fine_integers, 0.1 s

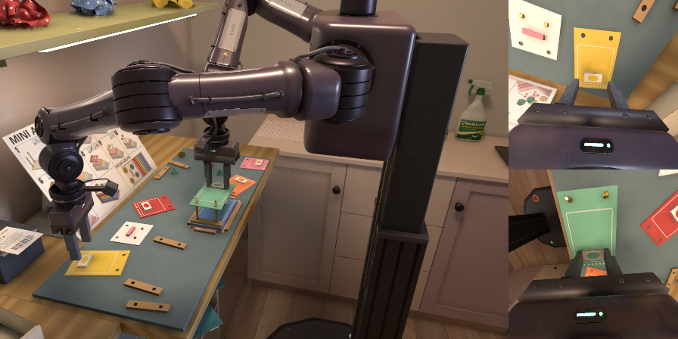R 367 -13 98, 0 0 -100, 100 -3 0, 39. L 595 278 61, 0 0 -100, -25 97 0, 54. Base. Camera 68 868 615, 20 -87 -46, -97 -23 2
36747,-1298,9774,-22463,-21904,22,3874,59452,27776,6102,3972,-31137,48,5364,0,0,0

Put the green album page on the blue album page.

36736,-1277,9608,-22465,-21900,7,2774,59440,27788,6118,3976,-31142,52,5364,-4,5,-1
